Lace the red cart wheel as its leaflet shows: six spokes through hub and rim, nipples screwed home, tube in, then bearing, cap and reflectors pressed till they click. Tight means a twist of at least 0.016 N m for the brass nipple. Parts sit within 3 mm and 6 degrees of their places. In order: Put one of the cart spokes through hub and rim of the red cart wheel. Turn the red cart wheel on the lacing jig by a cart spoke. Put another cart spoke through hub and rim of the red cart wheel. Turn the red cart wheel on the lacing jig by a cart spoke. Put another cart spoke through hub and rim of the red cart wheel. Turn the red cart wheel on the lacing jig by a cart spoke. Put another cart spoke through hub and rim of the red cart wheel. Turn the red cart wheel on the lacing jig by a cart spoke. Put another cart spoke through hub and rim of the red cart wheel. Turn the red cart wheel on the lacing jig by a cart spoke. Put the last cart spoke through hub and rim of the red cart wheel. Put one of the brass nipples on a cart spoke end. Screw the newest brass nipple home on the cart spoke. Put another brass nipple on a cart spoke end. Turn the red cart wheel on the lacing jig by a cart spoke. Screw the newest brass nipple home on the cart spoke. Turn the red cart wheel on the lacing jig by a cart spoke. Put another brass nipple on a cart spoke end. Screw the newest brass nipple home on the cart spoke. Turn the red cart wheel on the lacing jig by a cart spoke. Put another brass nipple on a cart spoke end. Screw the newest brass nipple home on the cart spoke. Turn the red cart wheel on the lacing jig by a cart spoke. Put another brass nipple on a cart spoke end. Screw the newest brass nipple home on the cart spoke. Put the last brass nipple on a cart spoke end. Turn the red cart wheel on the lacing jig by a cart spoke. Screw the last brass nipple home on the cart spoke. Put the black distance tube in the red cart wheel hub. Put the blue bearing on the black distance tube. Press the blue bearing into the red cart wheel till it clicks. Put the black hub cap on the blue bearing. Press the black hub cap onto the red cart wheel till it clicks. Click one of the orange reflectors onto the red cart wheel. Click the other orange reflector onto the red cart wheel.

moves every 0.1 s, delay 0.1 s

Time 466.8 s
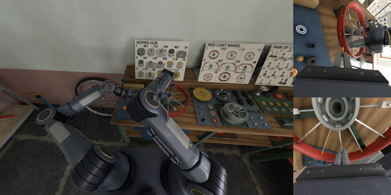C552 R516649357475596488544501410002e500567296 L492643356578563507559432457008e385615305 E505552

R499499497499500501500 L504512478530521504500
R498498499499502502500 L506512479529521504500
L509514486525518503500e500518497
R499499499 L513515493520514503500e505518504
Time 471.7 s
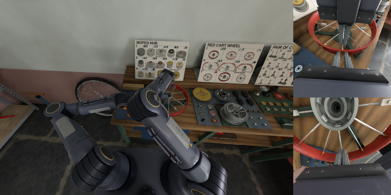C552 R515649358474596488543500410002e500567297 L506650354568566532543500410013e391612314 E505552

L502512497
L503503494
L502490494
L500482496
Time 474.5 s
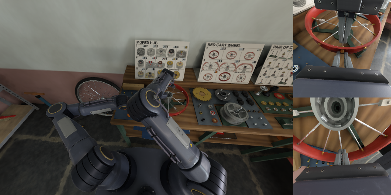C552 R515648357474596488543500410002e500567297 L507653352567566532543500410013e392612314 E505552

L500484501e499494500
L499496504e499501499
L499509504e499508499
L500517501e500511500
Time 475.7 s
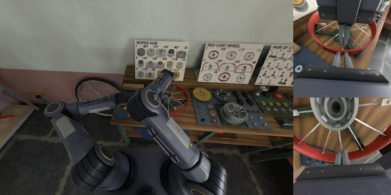C552 R515649357474596488543500410002e500567297 L506650354568566532543500410013e392611314 E505552

L503513497
L503502494
L502490493
L500482497
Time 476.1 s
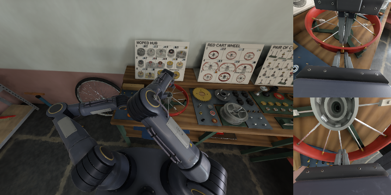C552 R515649357474596487544500410002e500567297 L507652352567566532543500410013e392612314 E505552

L500485501
L498496504e498502499
L499509504
L501516501
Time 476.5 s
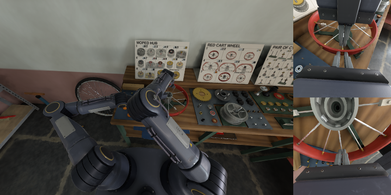C552 R515648357475596488543500410002e500567297 L506650354568566532543500410013e391611314 E505552

L502510498
L502500497
hold
L501498498
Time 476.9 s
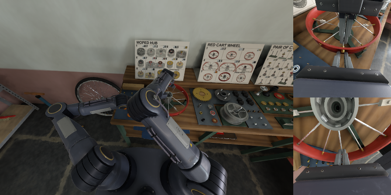C552 R515648357474596488543500410002e500567297 L507652353568566532543500410012e392612314 E505552

hold
hold
L502501497
L502502496
L501493496
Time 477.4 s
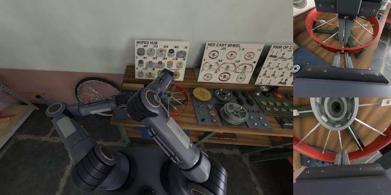C552 R515648357475596488544500410002e500567297 L507653353568566532543500410013e392613314 E505552

L500484497
L500485500
L498496504
L499509505
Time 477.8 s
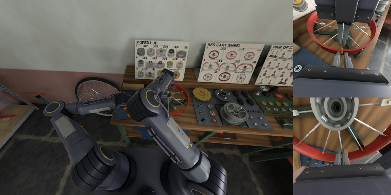C552 R515648357474596488543500410002e500567297 L507648353567566532543500410012e391609314 E505552

L501517501e502517501
L502513497e501512501
L503503494e501505501
L503490493
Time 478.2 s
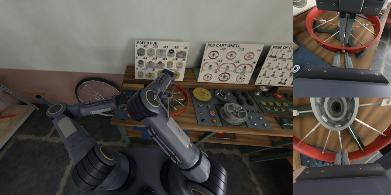C552 R515648357475596488543500410002e500567297 L507653353568566532543500410012e392613314 E505552

L501481497
L500484501
L498495504
L499509504
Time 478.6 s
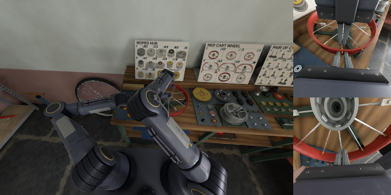C552 R515649357474596488543500410002e500567297 L506649353567566532543500410012e391610314 E505552

L501517501
L503513497
L503503494
L502490493
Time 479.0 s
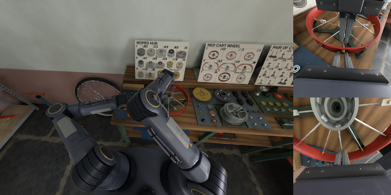C552 R515649357474596488543500410002e500567297 L507654353568566532543500410012e392613314 E505552

L500481497
L500484501
L499495504e499502500
L499509504
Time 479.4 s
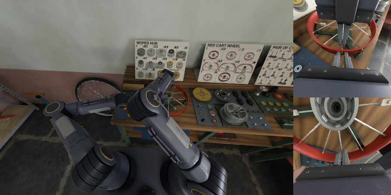C552 R515649357474596488543500410002e500567297 L506649353568566532543500410012e391610314 E505552

L501517501
L502513497
L503503494
L503490494
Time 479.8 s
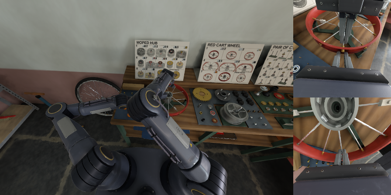C552 R515649357474596488543500410002e500567297 L507653353568566532543500410012e392613314 E505552

L501482497
L500483502
L499493504
L499508504
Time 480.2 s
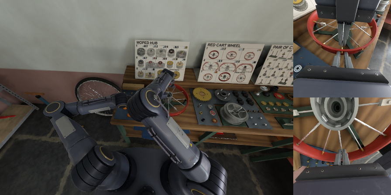C552 R515649357474596488543500410002e500567297 L507648353567566532543500410012e391609314 E505552

L501516501
L502510498498501499500
L503501498495501498497
L502495497496500499497
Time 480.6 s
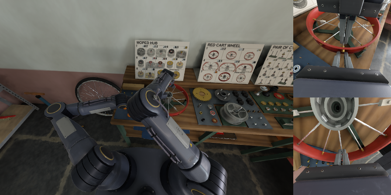C552 R515649357475596488543500410002e500567297 L507652353570566529542496409012e391612314 E505552

L501497498499500500497
hold
L500499498500500500497
hold
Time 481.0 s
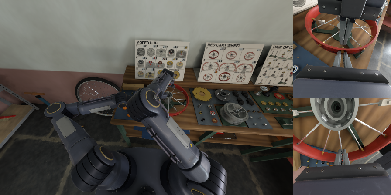C552 R515649357474596488543500410002e500567297 L507651353570566528542494409009e391611314 E505552

hold
hold
L500500499502500501500
L500500499508498504500e502499503
L500500499514496507500
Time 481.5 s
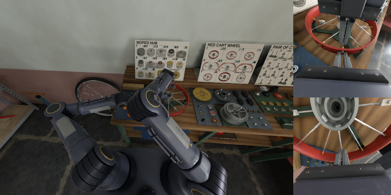C552 R515648357475596488543500410002e500567297 L507651353568566532543500410008e392611314 E505552

L500500499517496508500
L500500500517496508500
Re500500501 L500499500517496509500e512510511
L500499499516496508500
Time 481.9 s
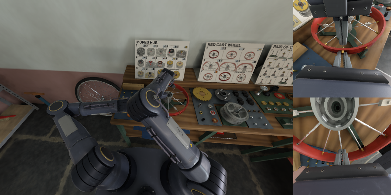C552 R515648357475596488543500410002e500567297 L507651354557563553547528416009e395612318 E505552

L500499499510497505500
L501499499504499502500
hold
hold
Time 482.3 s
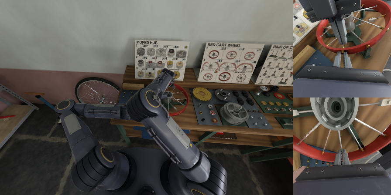C552 R515648357474596488543500410002e500567297 L506651354552560560548537421009e398614320 E505552

L501499499500500500510
hold
hold
hold
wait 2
